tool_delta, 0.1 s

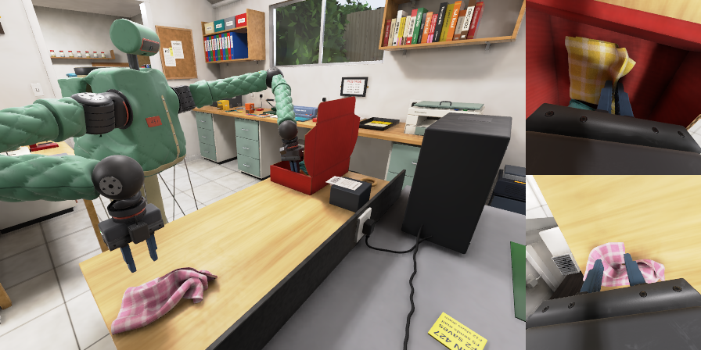R -285 390 431, 0 100 0, 69 0 72, 38. L 147 439 1030, 19 97 -18, -69 26 67, 7. Base. Camera 468, -1 39 92, 100 2 0

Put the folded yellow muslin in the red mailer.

R500500500 L500500500500500500517 B500500500
